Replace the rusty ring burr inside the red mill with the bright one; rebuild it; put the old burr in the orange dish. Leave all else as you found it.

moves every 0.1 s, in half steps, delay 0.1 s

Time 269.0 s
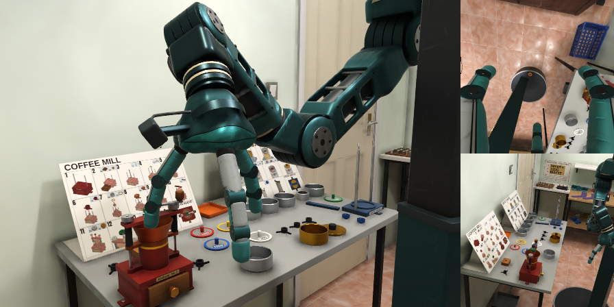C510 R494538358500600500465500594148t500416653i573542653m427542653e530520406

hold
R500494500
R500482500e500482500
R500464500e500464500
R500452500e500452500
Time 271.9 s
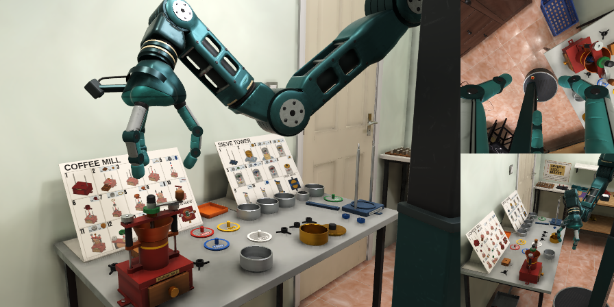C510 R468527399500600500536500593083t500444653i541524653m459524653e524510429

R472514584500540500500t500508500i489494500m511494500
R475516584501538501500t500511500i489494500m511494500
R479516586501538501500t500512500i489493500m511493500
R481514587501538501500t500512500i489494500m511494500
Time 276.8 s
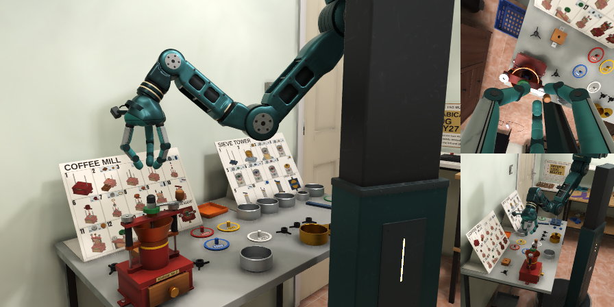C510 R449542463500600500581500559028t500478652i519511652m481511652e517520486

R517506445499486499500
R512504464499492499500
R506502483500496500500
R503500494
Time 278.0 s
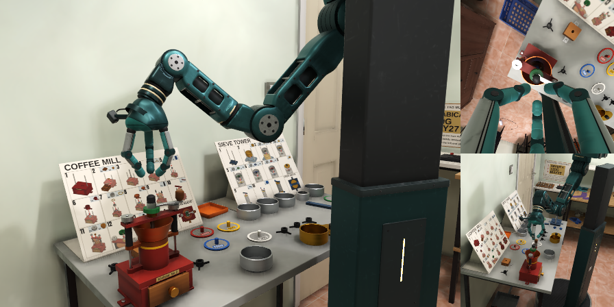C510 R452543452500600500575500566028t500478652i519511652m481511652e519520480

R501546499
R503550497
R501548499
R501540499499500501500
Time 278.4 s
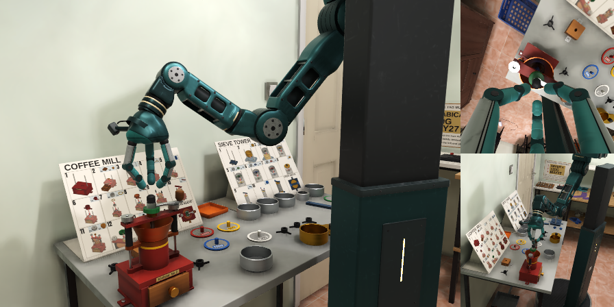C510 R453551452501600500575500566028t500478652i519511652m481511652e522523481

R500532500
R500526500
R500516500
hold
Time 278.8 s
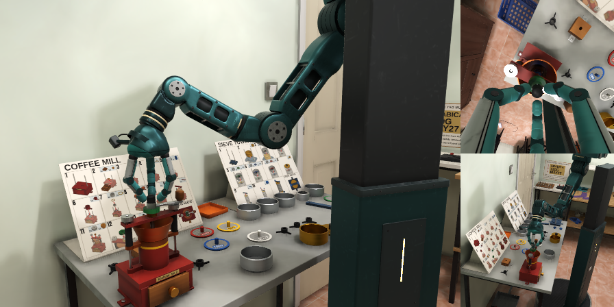C510 R453557452500600499575500566028t500478652i519511652m481511652e525525481

hold
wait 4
Rt500504500i496498500m504498500
hold
Rt500504500i496498500m504498500
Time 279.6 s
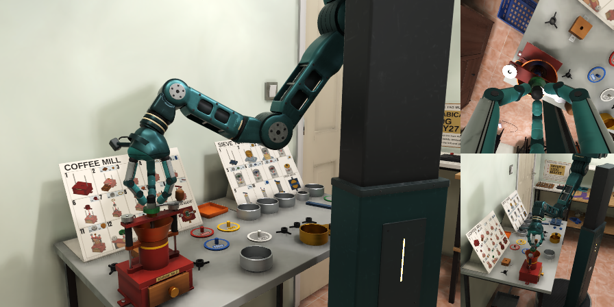C510 R453559452500600499575500566028t500478652i519511652m481511652e525525481

Rt500504500i496497500m504497500
Rt500499500i496497500m504498500
Rt500499500i499500500m504497500
Rm505497500
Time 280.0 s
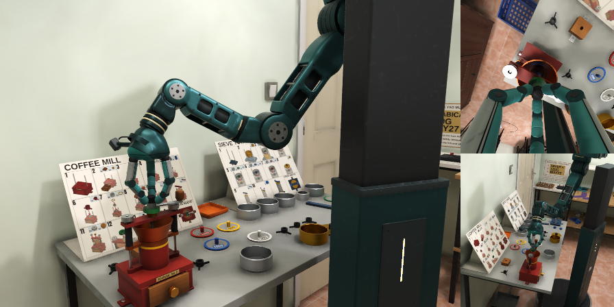C510 R453559452500600499575500566018t500482653i515509653m486508653e525525481

Rt500502499i497498498m502499499
Rt500513494i482490490m515491490
Rt500522489i472484481m525486481
Rt500519490i475485483m523487483
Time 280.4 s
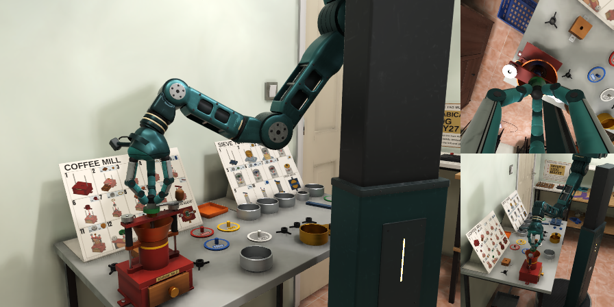C510 R453559452500600499575500566015t500482652i514508652m489507652e525525481

Rt500520489i472484480m525486481
R500492500
R500484500
R500474500
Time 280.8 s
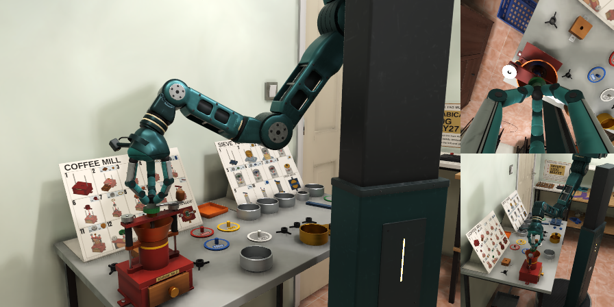C510 R453559452500600500575500566013t500484651i514508652m489506651e525525481

R500468500t500521488i470483478m526485480
R501470501t500520489i472484480m524486482
R500468500
R500474500i471484480
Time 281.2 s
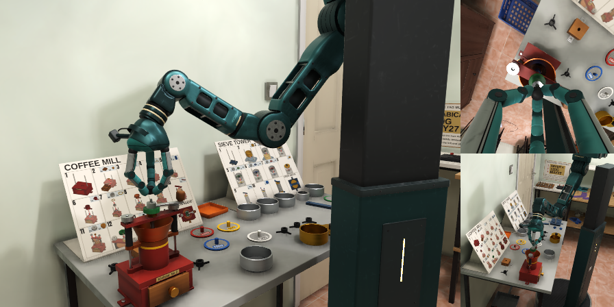C510 R453553452500600499575501566012t500484651i514508652m490506651e523524481

hold
hold
hold
hold
hold
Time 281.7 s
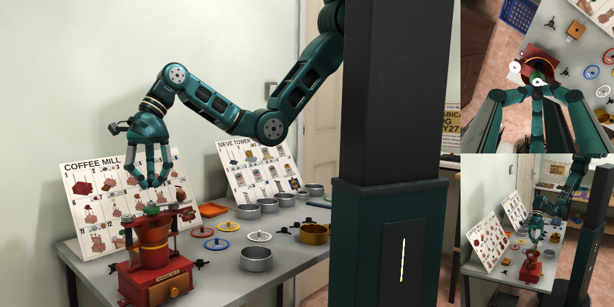C510 R453550452500600499575500566012t500484651i514508652m490506651e522523481

Ri471484479m524487483
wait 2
R503496511t500516492i475487484m519490488
R503494527500498500500t500513494i479489488m516492491
R504498545t500511495i481491489m513494493
R507506562500498500500t500510496i483492491m512495494
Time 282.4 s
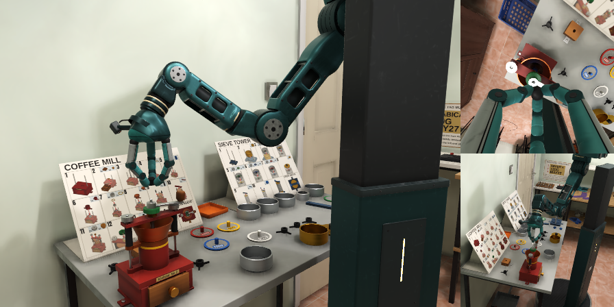C510 R453549455500600499574501567013t500484652i514508652m489506651e522523482

R510516581501496499500t500509496i484493492m511496495
R512530591t500508496i485493492m510496495
R510556584500496500500i486494493m510496495
R508576570i486494493m509497495
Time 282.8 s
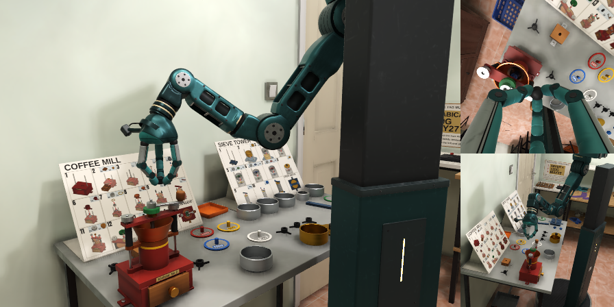C510 R455554472500600500573500568014t500483652i514508652m489506652e525527489

R507590560t500507497i486494493m509497496
R507594554i486495493m509497496
R506596550i487495493m508497496
R507598551i487495494m508497496
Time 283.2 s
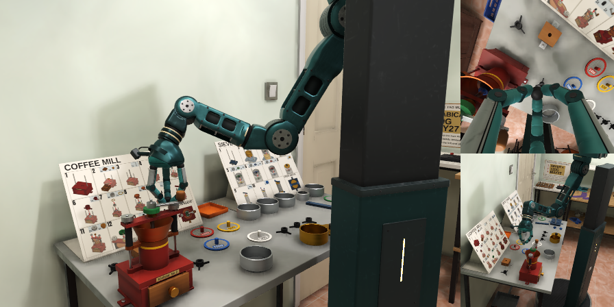C510 R457573484500600500572500569014t500483652i514508652m489507652e532531496

R506596553i486495493m509497496
R507596551t500508496i485494492m510496495
R506592544500498500500t500510495i483493491m512495494
R505588534i483493491m512495494
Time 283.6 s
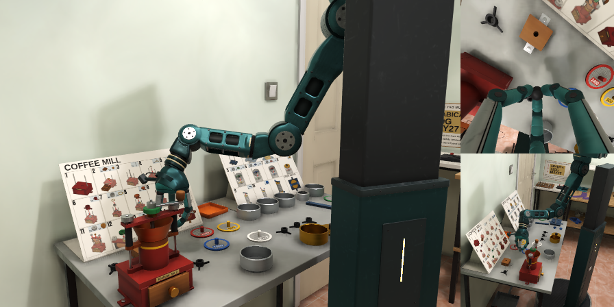C510 R458593494500600499572500569014t500483652i514508652m489507652e536533499

R501578521i483493491m512495494
R501570510i483493491m512495494
R501552501i483493491m512495494
R501540499i483493491m512495494
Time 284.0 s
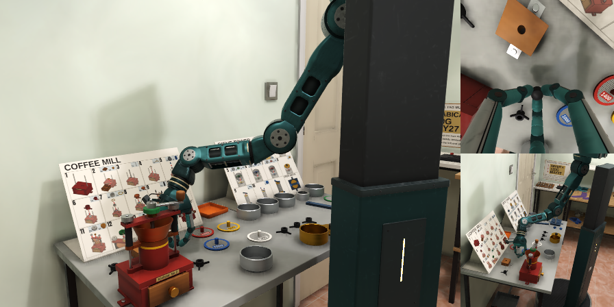C510 R458609498501600499572500570014t500484652i514508652m489507652e534532502

R499528499t500508496i485495492m510497495
R500520500t500506498i487496494m508498497
R500510500i487496494m508498497
R500504500i486496493m508497496
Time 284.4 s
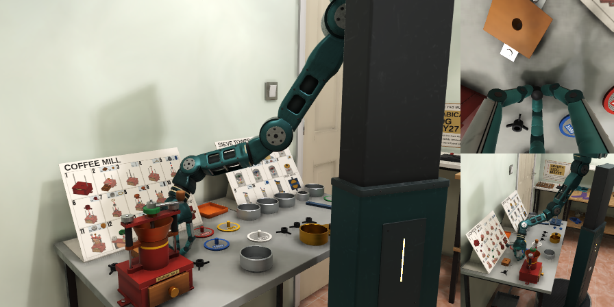C510 R458614498501600500572500570014t500483652i514508652m488507652e531530502

Rt500507497i486496494m509497496
Rt500508496i485495493m511496495
Rt500510495i483494492m512496494
Ri483494491m512495494
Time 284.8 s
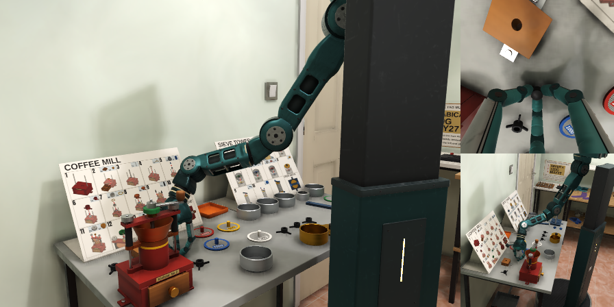C510 R458614498500600500572500570014t500483652i514508652m489507652e531530502

Ri483494491m512495493
Ri483494491m512495493
Ri483494492m512495494
Ri483494491m512495494
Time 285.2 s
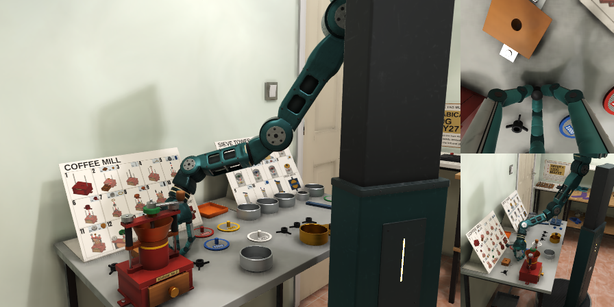C510 R458614498500600500572500570014t500483652i514508652m489506652e531530502

Rt500507497i487496494m509497496
Rt500502499i495498498m503499499
Rt500499500i501500500m499500500
Rt500499500i501501500
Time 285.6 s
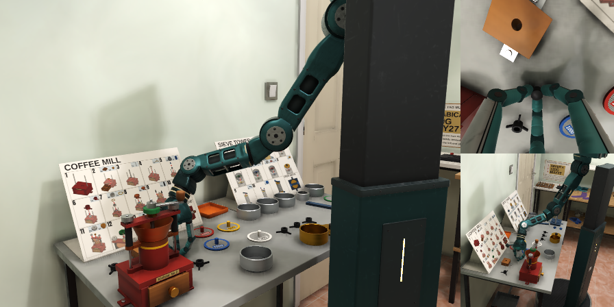C510 R458614498500600500572500570015t500483652i514508652m488507652e531530502

R500502500t500498500i502501500m498501500
Rt500498500i502501500m498501500
R500498500t500495500i505503500m494503500
R500484500t500494500m492504500
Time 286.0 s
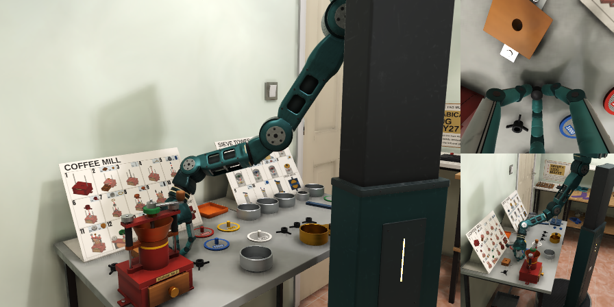C510 R458614498500600500572500570019t500481652i516509652m487508652e531530502

R500464500t500496500
R500436494t500500501m497502500
R499414484t500501500
R497402470t500501500
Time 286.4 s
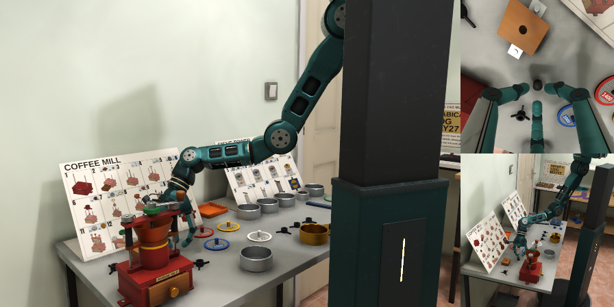C510 R458605497500600500572500570030t500476652i520511652m480512652e534532501

R496400457
R493400452
R492400450500502500500
R492400450
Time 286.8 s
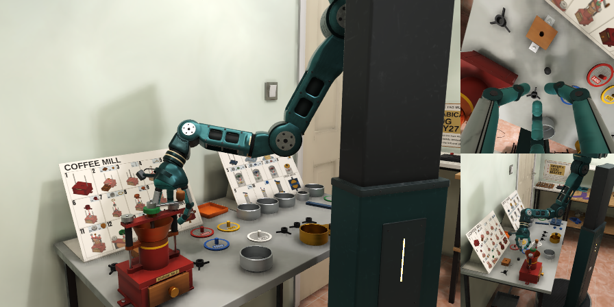C510 R457584489500600500572500570029t500477652i520512652m480512652e536533498

R494400450
R494400450
R493402449
R490414437500502497500
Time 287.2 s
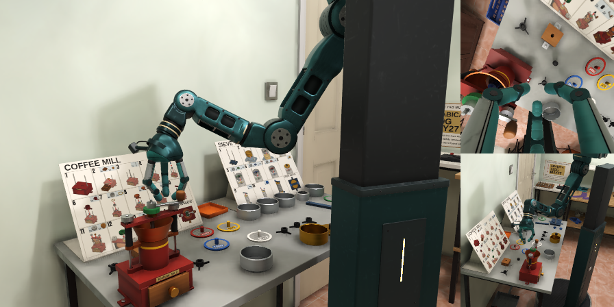C510 R456563478499600500572501569030t500477652i520512652m480512652e531531494

R488430423
R489460406500504500500
R487486399500504500500
R491514418500504500500
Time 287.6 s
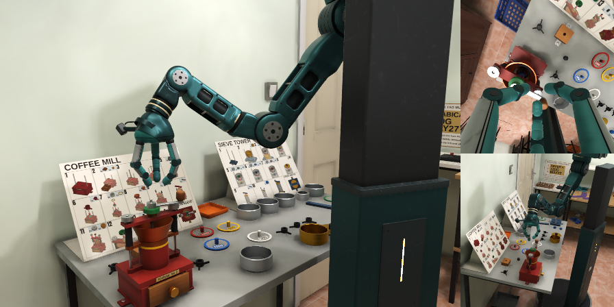C510 R453551462500600500574500567030t500477652i520512652m480512652e524525487

R493532446
R496540476
R500536494
R501530501
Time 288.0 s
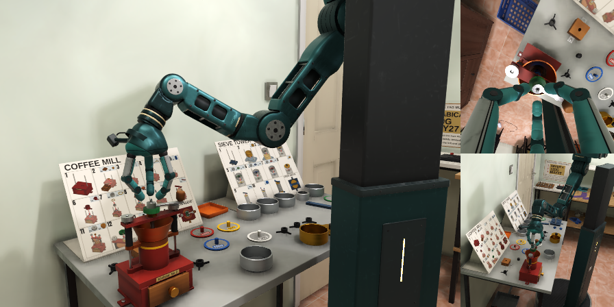C510 R452557452501600500575499566030t500477652i520512652m480512652e523524481

R501524501
hold
R500504500
hold
